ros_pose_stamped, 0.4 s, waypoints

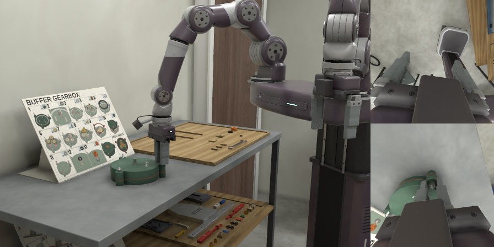R 437 -241 60, 0 1 -100, -21 98 1, 21. L 248 341 274, 0 0 -100, 0 -100 0, 94. Base. Camera 973 1088 483, -42 -89 -20, -91 42 1
right_pose: {position: {x: 0.4371, y: -0.2412, z: 0.0601}, orientation: {x: 0.107, y: -0.994, z: -0.003, w: 0.001}}
right_gripper: {position: 0.0209}
left_pose: {position: {x: 0.2483, y: 0.3410, z: 0.2736}, orientation: {x: 1.000, y: 0.000, z: -0.001, w: 0.000}}
left_gripper: {position: 0.0940}
base: {forward: 0.0000, left: 0.0000, turn_left: 0.000}

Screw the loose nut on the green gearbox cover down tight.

right_pose: {position: {x: 0.4369, y: -0.2415, z: 0.0603}, orientation: {x: 0.256, y: -0.967, z: -0.001, w: -0.002}}
right_gripper: {position: 0.0214}
left_pose: {position: {x: 0.2479, y: 0.3408, z: 0.2737}, orientation: {x: 1.000, y: 0.000, z: 0.000, w: -0.001}}
base: {forward: 0.0000, left: -0.0001, turn_left: 0.000}
